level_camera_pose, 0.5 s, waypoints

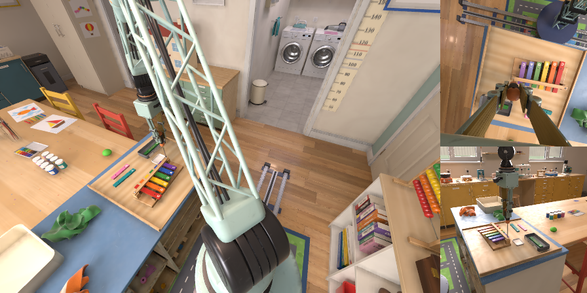R -334 641 749, 0 100 0, -36 0 -93, 31. Camera 1648, 0 69 72, 100 0 0
R416660437500600500464500407031

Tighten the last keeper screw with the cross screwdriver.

R416661437500600500408500460000
